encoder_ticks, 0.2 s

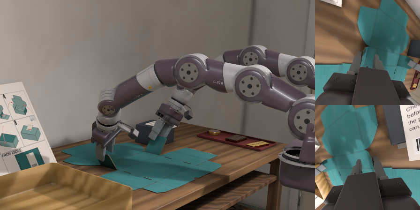R joints -4 62 6 55 33 41 -8, 677 -64 59, 31 38 -87, -9 -90 -42, 36. L joints 12 64 7 50 39 47 -31, 689 214 61, 38 -39 -84, 0 -90 43, 36. Torso joints 630. Base. Camera -269 1376 503, 54 -82 -18, -83 -56 5
2000,2755,2118,2668,2418,2513,1953,36,2182,2779,2123,2622,2495,2581,1695,36,630,0,0,2048

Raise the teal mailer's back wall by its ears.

2002,2749,2121,2674,2420,2513,1948,8,2185,2775,2124,2624,2496,2582,1692,8,630,0,0,2048
